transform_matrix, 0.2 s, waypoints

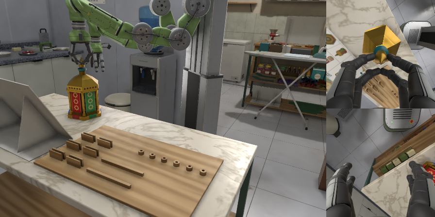R 451 -285 1000, 0 0 -100, 0 100 0, 126, tips 18 -74 147, 18 74 147, -18 74 147, -18 -74 147. L 577 19 1091, 0 1 -100, -100 1 0, 23, tips 19 20 145, 18 -19 145, -18 -6 141, -18 5 141. Base. Camera 729 1246 1315, -40 -84 -35, -91 42 3
right matrix: -1.000 0.000 -0.002 0.451 0.000 1.000 0.001 -0.285 0.002 0.001 -1.000 1.000; gripper: 0.126; thumb: 0.018 -0.074 0.147; index: 0.018 0.074 0.147; middle: -0.018 0.074 0.147; ring: -0.018 -0.074 0.147
left matrix: -0.014 -1.000 0.002 0.577 -1.000 0.014 0.006 0.019 -0.006 -0.002 -1.000 1.091; gripper: 0.023; thumb: 0.019 0.020 0.145; index: 0.018 -0.019 0.145; middle: -0.018 -0.006 0.141; ring: -0.018 0.005 0.141
base: 0.000 0.000 0.000

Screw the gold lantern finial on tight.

right matrix: -1.000 0.000 -0.002 0.451 0.000 1.000 0.000 -0.285 0.002 0.000 -1.000 1.000
left matrix: -0.067 -0.998 0.001 0.578 -0.998 0.067 -0.002 0.019 0.002 -0.001 -1.000 1.091; gripper: 0.008; thumb: 0.019 0.005 0.140; index: 0.018 0.004 0.136; middle: -0.018 0.003 0.138; ring: -0.018 -0.003 0.138
